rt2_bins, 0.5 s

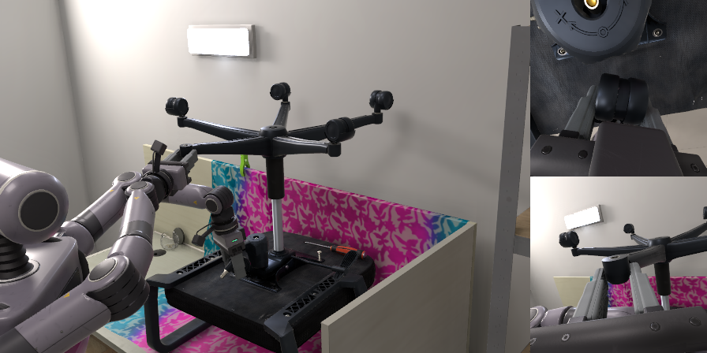R 371 311 670, 35 92 17, 94 -35 -1, 31. L 464 387 325, 13 6 -99, 47 -88 1, 50. Camera 561 -1002 1027, 0 95 -30, 100 -1 -5

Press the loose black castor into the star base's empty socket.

0 128 128 128 128 128 128 199 86 126 199 92 78 134 144
